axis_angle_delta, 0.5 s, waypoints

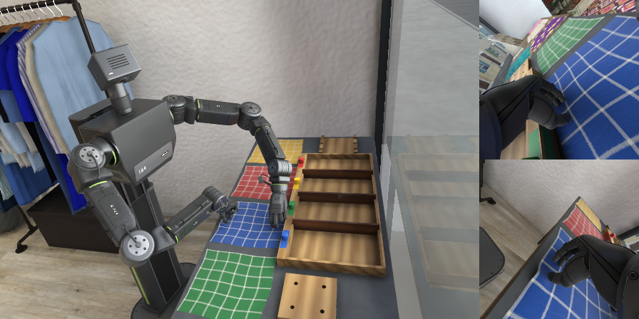R 328 87 13, 0 2 -100, -26 97 2, 19, tips 13 23 104, 20 56 105, 5 55 105, -8 33 55, -18 33 50. L 515 134 13, 0 -2 -100, -26 97 -2, 21, tips 13 -21 104, 20 -54 105, 5 -55 105, -8 -34 55, -18 -32 50. Base. Camera 991 -697 844, -50 71 -49, 85 50 -15

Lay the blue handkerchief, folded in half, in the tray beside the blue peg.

right position: 0.0 0.0 -0.3; rotation: 0.93 0.37 -0.08 0.1; gripper: 0.4; thumb: 0.0 0.8 -0.1; index: -0.1 -0.6 -0.1; middle: 0.0 -0.6 0.0; ring: -0.1 0.0 0.1; little: 0.0 0.0 0.0
left position: 0.0 0.0 -0.3; gripper: 0.4; thumb: 0.1 -1.0 -0.1; index: -0.1 0.6 -0.1; middle: 0.0 0.6 -0.1; ring: 0.0 0.0 0.0; little: 0.1 0.0 0.0
base: 0.0 0.0 0.0
